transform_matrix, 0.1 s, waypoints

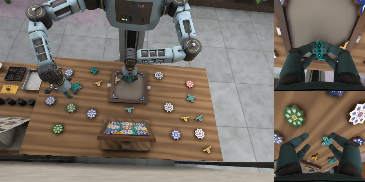R 500 -336 63, -8 11 -99, -77 -64 -1, 53, tips 19 -35 131, 19 35 131, -19 34 131, -19 -34 131. L 390 0 56, -1 1 -100, 9 -100 -1, 12, tips 19 15 130, 19 -14 131, -19 -14 130, -19 15 130. Base. Camera 862 -6 897, -42 6 -91, -3 100 8
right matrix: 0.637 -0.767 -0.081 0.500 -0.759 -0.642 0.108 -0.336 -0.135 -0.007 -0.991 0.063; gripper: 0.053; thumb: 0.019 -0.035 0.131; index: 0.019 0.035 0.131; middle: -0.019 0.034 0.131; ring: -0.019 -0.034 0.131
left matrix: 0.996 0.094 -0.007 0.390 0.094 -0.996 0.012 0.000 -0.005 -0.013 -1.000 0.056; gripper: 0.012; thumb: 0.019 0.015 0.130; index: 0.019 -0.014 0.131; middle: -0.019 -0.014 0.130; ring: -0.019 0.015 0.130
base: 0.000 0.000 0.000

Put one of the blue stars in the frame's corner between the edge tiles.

right matrix: 0.821 -0.571 -0.016 0.543 -0.571 -0.821 0.010 -0.445 -0.019 0.001 -1.000 0.058; middle: -0.019 0.035 0.131; ring: -0.019 -0.035 0.131
left matrix: 1.000 0.007 0.001 0.387 0.007 -1.000 0.004 -0.030 0.001 -0.004 -1.000 0.048; gripper: 0.000; thumb: 0.019 0.005 0.127; index: 0.019 0.001 0.124; middle: -0.019 0.000 0.124; ring: -0.019 0.000 0.124
base: 0.000 -0.001 -0.001
